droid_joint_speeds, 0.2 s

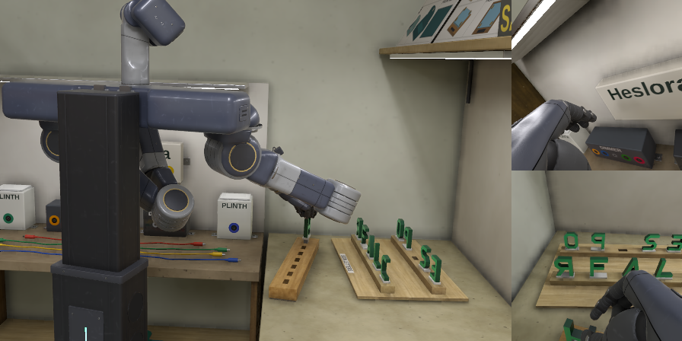R joints 46 65 -88 101 16 -107 144, 551 -285 1007, 56 0 -83, 1 -100 1, 6, tips 17 33 125, 16 62 126, 6 44 66, -10 41 59, -22 41 54. L joints -77 62 46 132 -95 -81 11, 388 228 1182, 34 20 -92, -53 -77 -36, 96, tips 15 12 123, 21 -106 124, 4 -106 125, -13 -107 122, -28 -104 102. Torso joints 634. Base. Camera -1126 -643 1462, 94 29 -19, 30 -95 3

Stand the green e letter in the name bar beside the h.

[0.51, 0.26, 0.25, 0.19, 0.52, 0.00, -0.72, 0.76, -0.011, -0.060, 0.000, -0.005, 0.050, 0.000, 0.000, -0.005, 0.026, -0.001, 0.001, 0.010, -0.002, 0.000, 0.016, -0.01, 0.00, -0.01, 0.00, -0.02, -0.01, 0.01, 0.00, 0.000, 0.000, 0.000, 0.000, 0.000, 0.000, 0.000, 0.000, 0.000, 0.000, 0.000, 0.000, 0.000, 0.000, 0.000, -0.002, 0.000, 0.000, 0.00]
